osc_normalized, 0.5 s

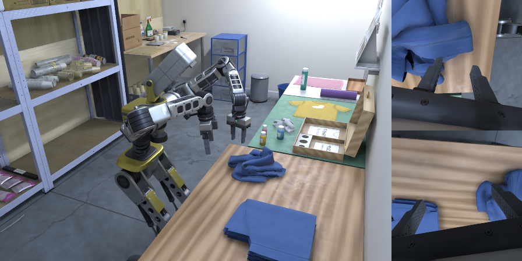R 381 -139 221, 10 2 -99, -29 96 -1, 110. L 427 110 139, 0 0 -100, -96 28 0, 48. Base. Camera 879 -1282 893, -40 81 -44, 90 43 -3

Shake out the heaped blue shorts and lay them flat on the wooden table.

[0.000, 0.000, 0.000, 0.000, 0.000, 0.000, -1.00, -0.107, -0.014, -0.271, -0.003, 0.004, 0.408, 0.13, 0.000, 0.000, 0.000]
